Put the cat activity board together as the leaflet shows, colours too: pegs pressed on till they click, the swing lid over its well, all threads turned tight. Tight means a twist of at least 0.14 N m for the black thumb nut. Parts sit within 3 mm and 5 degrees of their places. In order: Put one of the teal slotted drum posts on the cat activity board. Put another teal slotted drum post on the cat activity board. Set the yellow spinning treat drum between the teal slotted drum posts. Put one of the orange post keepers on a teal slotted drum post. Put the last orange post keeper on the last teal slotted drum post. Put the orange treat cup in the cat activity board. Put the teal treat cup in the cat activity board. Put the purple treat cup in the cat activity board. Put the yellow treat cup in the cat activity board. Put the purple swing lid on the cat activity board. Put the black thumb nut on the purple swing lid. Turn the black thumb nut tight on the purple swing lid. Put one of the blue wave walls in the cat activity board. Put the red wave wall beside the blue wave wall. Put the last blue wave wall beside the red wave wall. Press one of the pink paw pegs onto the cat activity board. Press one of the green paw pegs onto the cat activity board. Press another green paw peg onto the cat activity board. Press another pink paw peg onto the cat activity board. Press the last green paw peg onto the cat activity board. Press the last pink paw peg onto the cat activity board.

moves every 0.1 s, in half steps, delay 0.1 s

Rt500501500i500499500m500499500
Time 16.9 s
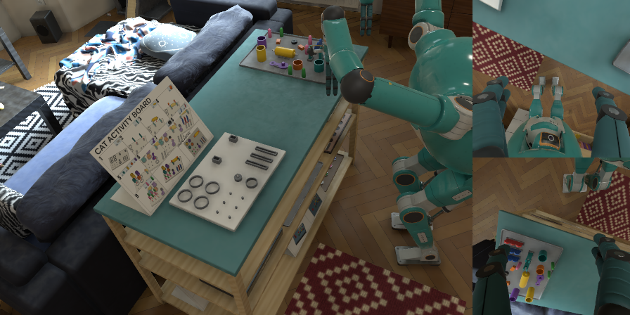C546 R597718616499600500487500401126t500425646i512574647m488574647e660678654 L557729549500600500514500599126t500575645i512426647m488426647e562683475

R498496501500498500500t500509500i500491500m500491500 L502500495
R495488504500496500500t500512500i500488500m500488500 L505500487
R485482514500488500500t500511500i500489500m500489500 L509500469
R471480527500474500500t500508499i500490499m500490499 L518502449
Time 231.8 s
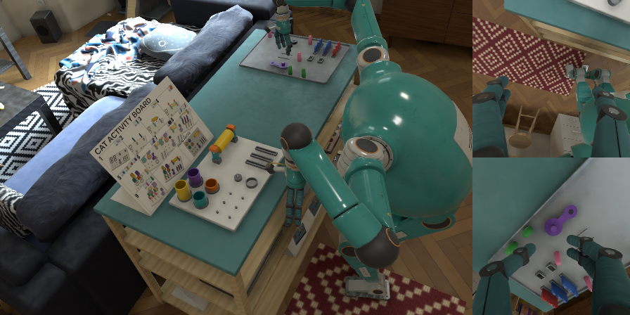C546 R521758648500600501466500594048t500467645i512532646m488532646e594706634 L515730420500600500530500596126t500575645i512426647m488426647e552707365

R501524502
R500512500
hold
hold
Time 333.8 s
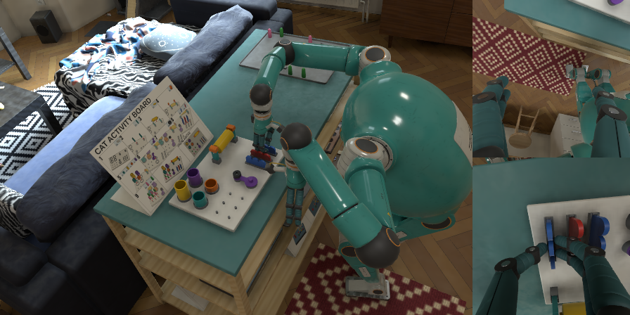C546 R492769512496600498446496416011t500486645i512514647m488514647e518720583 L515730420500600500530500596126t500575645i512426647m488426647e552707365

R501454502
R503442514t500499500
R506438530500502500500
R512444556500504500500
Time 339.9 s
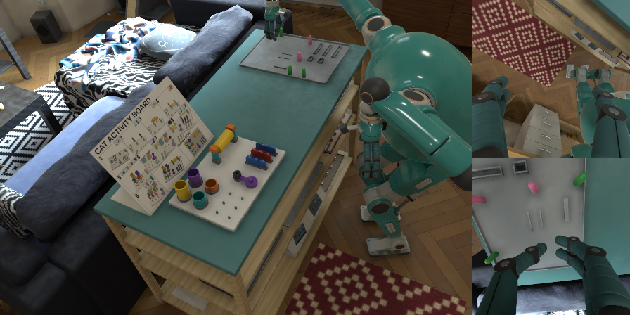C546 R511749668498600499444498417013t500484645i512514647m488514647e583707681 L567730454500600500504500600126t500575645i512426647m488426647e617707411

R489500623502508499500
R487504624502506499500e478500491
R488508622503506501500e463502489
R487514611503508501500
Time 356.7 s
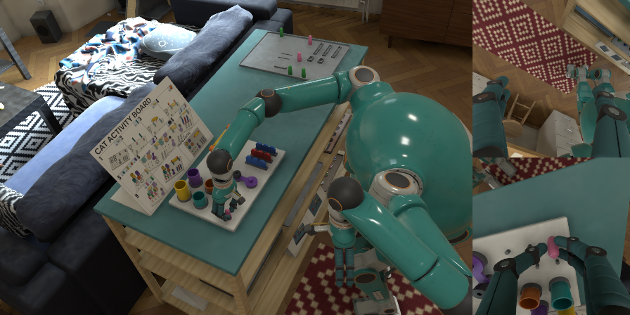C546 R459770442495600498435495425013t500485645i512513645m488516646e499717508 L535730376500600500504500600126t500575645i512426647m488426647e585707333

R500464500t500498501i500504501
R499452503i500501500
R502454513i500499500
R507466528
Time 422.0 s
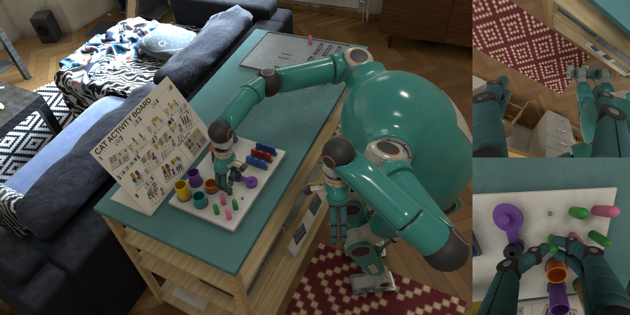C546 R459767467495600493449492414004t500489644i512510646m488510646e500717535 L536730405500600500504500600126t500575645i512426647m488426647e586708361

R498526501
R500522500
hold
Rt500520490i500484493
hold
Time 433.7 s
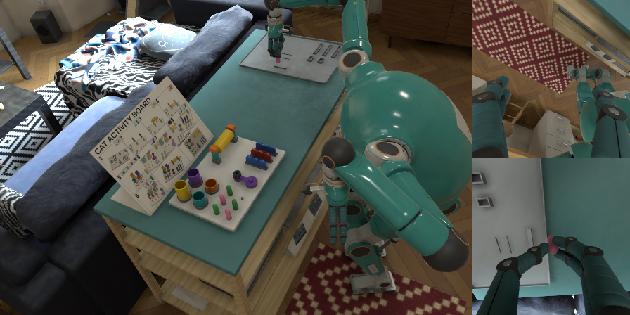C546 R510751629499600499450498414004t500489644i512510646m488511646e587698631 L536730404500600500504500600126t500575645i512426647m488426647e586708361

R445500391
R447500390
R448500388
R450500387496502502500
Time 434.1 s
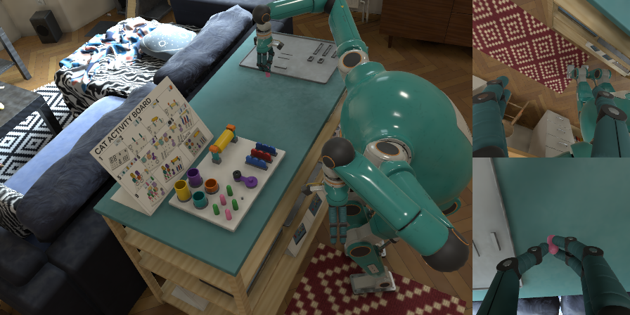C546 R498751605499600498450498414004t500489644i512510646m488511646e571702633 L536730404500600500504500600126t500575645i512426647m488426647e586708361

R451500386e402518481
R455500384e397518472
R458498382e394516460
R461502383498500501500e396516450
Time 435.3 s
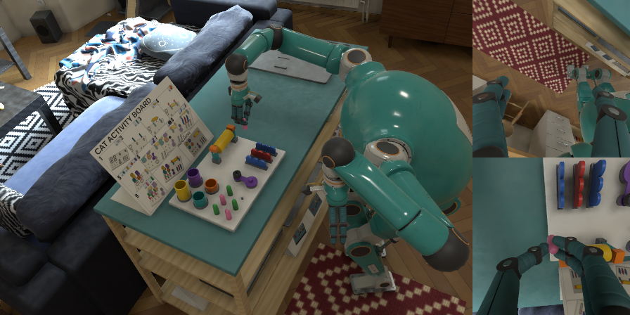C546 R474751524498600495449495414004t500489644i512510646m488511646e507711592 L536730404500600500504500600126t500575645i512426647m488426647e586707361

R483500377e460488395
R486500375
R489500376
R491500376497500504500
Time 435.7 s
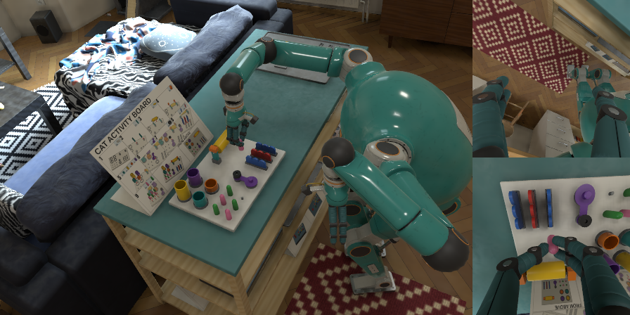C546 R471751500498600495449494414004t500489644i512510646m488511646e500709574 L536730404500600500504500600126t500575645i512426647m488426647e586707361

R493502375
R494506378
R498516390498500501500e511498395
R499526407
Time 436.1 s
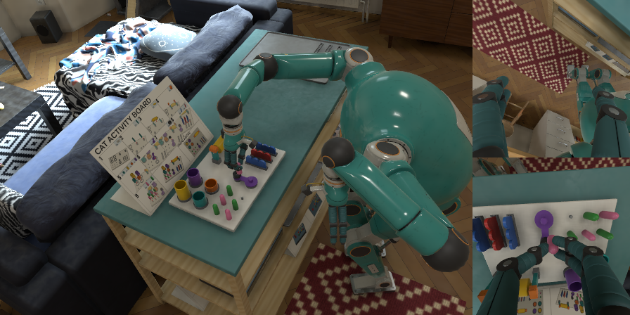C546 R469752474497600494449493414004t500489644i512510646m488511646e499709548 L536730404500600500504500600126t500575645i512426647m488426647e586707361

R499536434
R500540460
R500536482
R500526496
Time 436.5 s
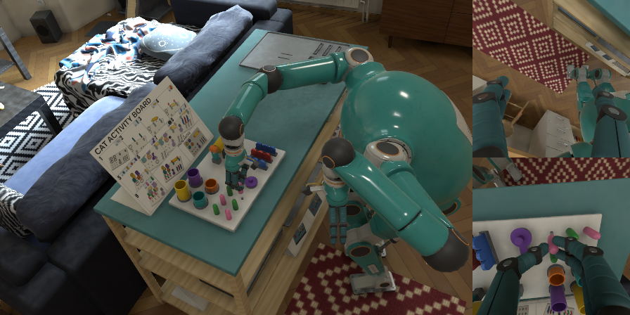C546 R470760461497600494449493414004t500489644i512510646m488511646e501711533 L536730404500600500504500600126t500575645i512426647m488426647e586708361

R498514501498500501500
hold
hold
R500500500
hold
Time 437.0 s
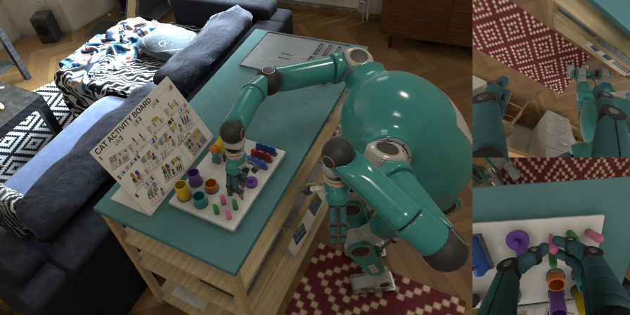C546 R469763461496600493449492414004t500489644i512510646m488511646e501714533 L536730404500600500504500600126t500575645i512426647m488426647e586708361

hold
R500502500
R502506499503500501500
R502508499505500502500
R502508499505500502500
R500510500
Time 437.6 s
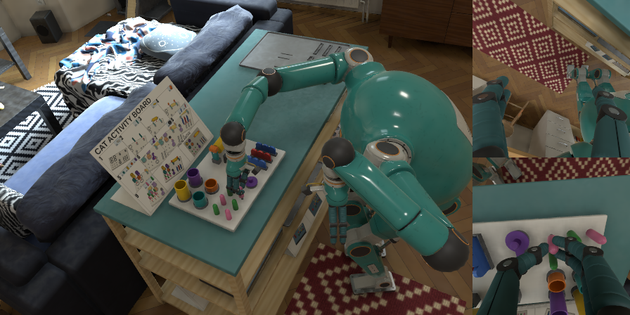C546 R470764461495600496449494414004t500489644i512510646m488511646e501714532 L536730404500600500504500600126t500575645i512426647m488426647e586708361

R500512500t500520490i500483492m500483493
R500512500
R500510500
R500512500
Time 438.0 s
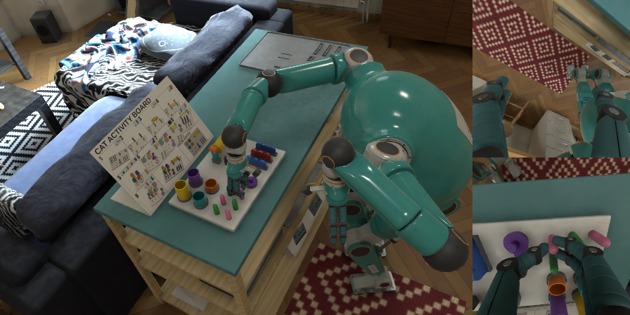C546 R470766461495600496449494414004t500489644i512509646m488511646e501715532 L536730404500600500504500600126t500575645i512426647m488426647e586708361

R500514500
R500516500
R500520500
R500522500
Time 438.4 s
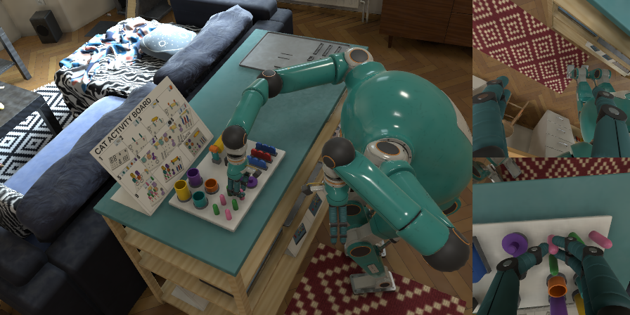C546 R470767461495600496449493414004t500489644i512509646m488511646e501716532 L536730405500600500504500600126t500575645i512426647m488426647e586708361

R498524501
R498520501
hold
R500520500
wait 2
R497502499500500500500
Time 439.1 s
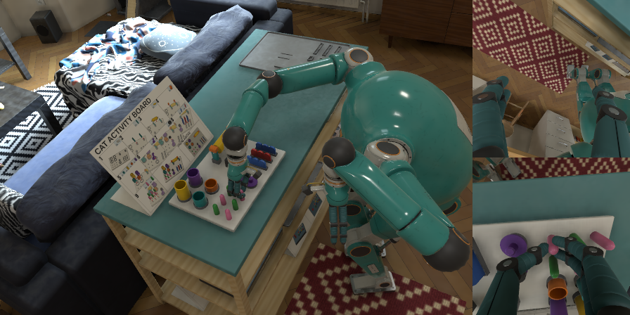C546 R470768461495600495449493414004t500489644i512509646m488511646e501717532 L536730405500600500504500600126t500575645i512426647m488426647e586708361

hold
hold
hold
R500500500t500521489i500484493
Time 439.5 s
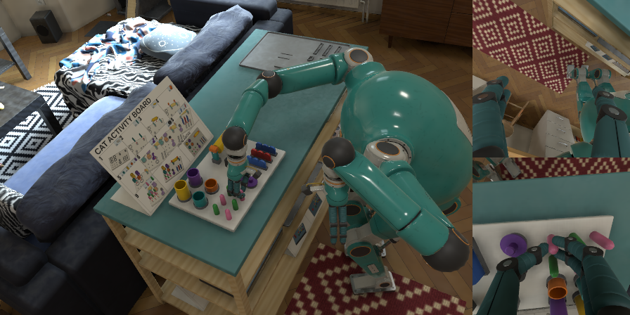C546 R470768461495600495449493414004t500489645i512509646m488510646e501716532 L536730404500600500504500600126t500575645i512426647m488426647e586708361

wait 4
R500510500t500511495i500492496m500491496
R500520500502500499500t500501500i500499500m500499500
R500520500t500498500i500501500m500501500
Rt500497500i500503500m500503500
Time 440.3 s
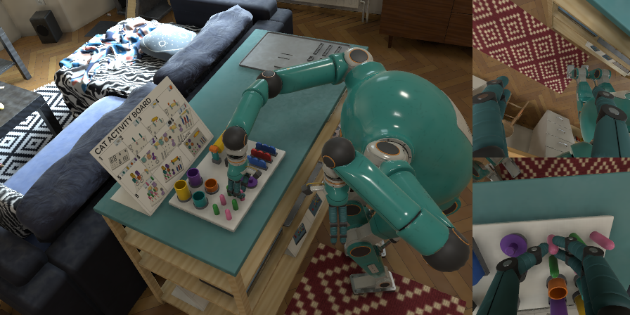C546 R470768461494600495449493414005t500489644i512510646m488511646e501717532 L536730405500600500504500600126t500575645i512426647m488426647e586708361

Rt500496500i500504500m500504500
Rt500494500i500507500m500506500
R501496502t500493500i500508500m500507500
R500482500t500496501i500506501m500505500
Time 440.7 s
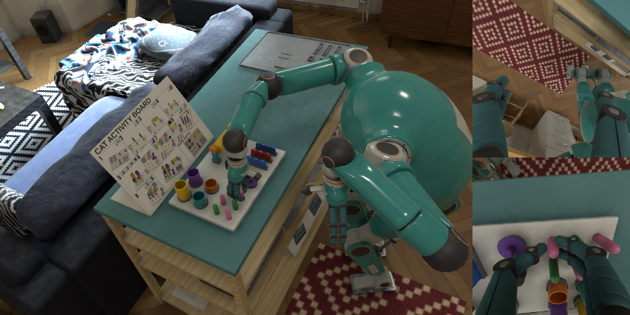C546 R470770461495600496449494414014t500484645i512514646m488515646e501718532 L536730404500600500504500600126t500575645i512426647m488426647e586708361

R500462500i500503501m500502500
R500446500
R502424504500496500500
R504416509500494500500i500499500
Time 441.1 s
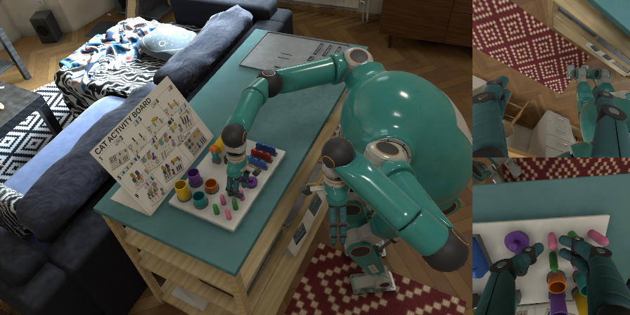C546 R470763461495600496449494414023t500480646i512520647m488520646e501714532 L536730404500600500504500600126t500575645i512426647m488426647e586708361

R503442507
hold
R500500500501500497500
hold
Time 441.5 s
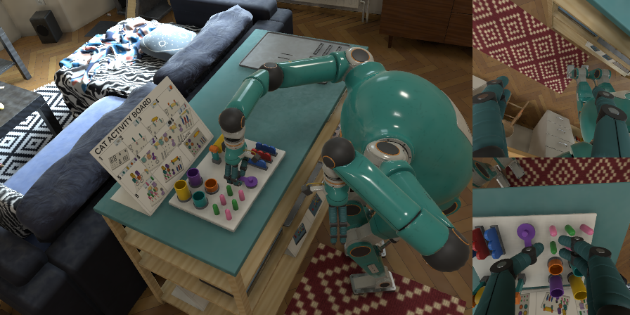C546 R470751462495600496451494413023t500480646i512519647m488520646e502708531 L536730404500600500504500600126t500575645i512426647m488426647e586708361

R499500498500500500500
R501492502501498502500t500496500i500504500m500504500
R507458519500486500500t500487500i500513500m500512500e501474520
R516424541501472497500t500482500i500519500m500518500e500458538
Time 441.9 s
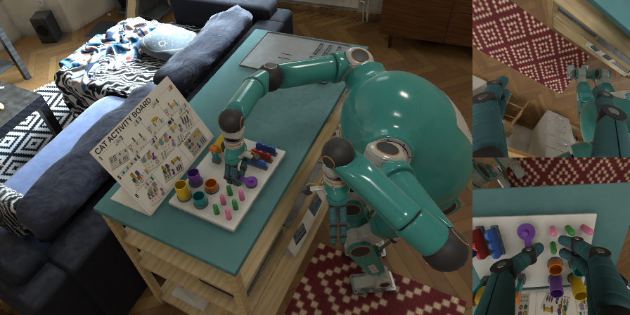C546 R470750462495600496453495412026t500478646i512520647m488521646e502706533 L536730404500600500504500600126t500575645i512426647m488426647e586708361

R524418564502458499500e497454557
R531432578502446499500e499450580
R536450593503436496500e504450600
R540468605505430496500e509458609
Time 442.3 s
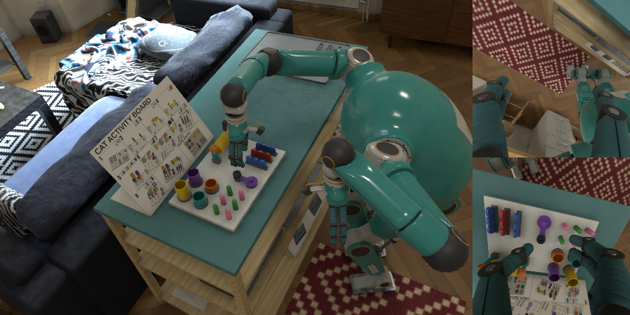C546 R475735474497600496479495402057t500462646i512537647m488536646e502698544 L536730404500600500504500600126t500575645i512426647m488426647e586708361

R542484604505430497500t500499500e511474606
R538496597504436498500e515484599
R531508578504446498500e517490581
R524516559503458496500e514498560
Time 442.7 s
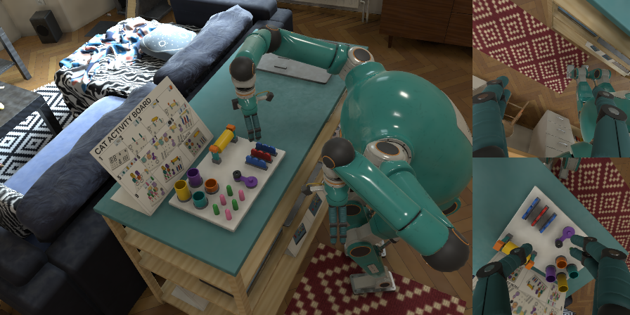C546 R484731496498600498529498404060t500461646i512538647m488538646e505692567 L536730404500600500504500600126t500575645i512426647m488426647e586708361

R515520535503476496500
R506518517502490499500
hold
R498504501
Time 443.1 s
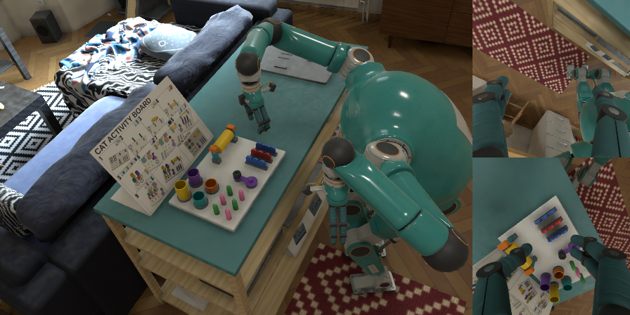C546 R487734505500600499548499412060t500461646i512538647m488538646e506692576 L536730404500600500504500600126t500575645i512426647m488426647e586708361

hold
R500502500
hold
hold
hold
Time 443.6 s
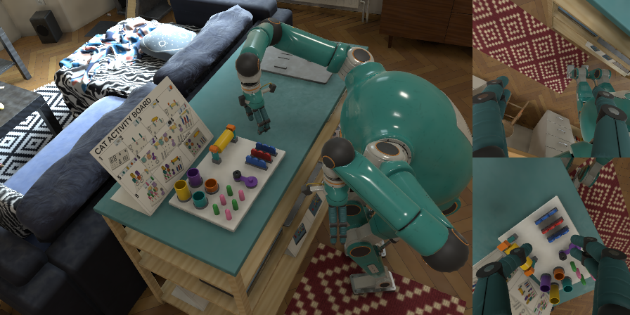C546 R487735505500600499548499412060t500461646i512538647m488538646e506692576 L536730404500600500504500600126t500575645i512426647m488426647e586708361

R500500500500498500500
hold
hold
hold
hold
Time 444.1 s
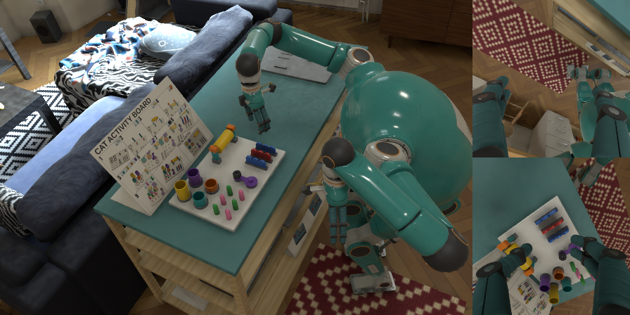C546 R487735505500600499549499413060t500461646i512538647m488538646e506693576 L536730404500600500504500600126t500575645i512426647m488426647e586708361

hold
hold
hold
hold
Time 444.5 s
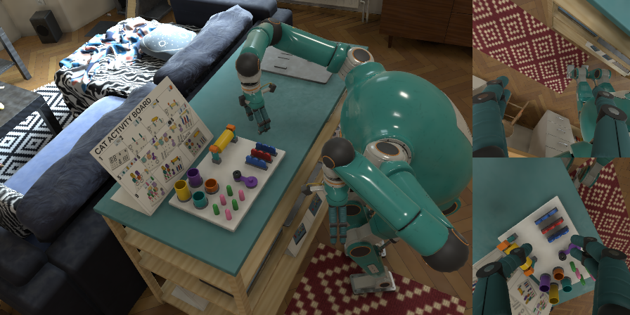C546 R487735505500600499549499413060t500461646i512538647m488538646e506693576 L536730404500600500504500600126t500575645i512426647m488426647e586708361

hold
hold
hold
hold
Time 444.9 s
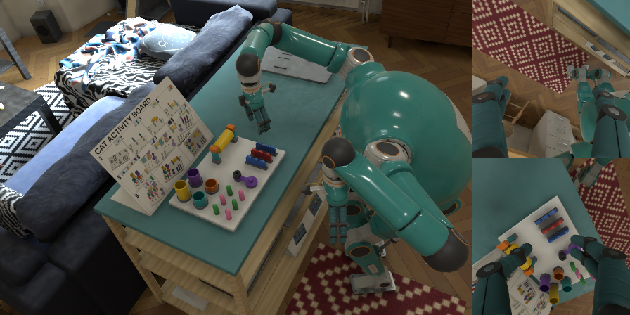C546 R487735505500600499549499413060t500461646i512538647m488538646e506693576 L536730404500600500504500600126t500575645i512426647m488426647e586708361

done
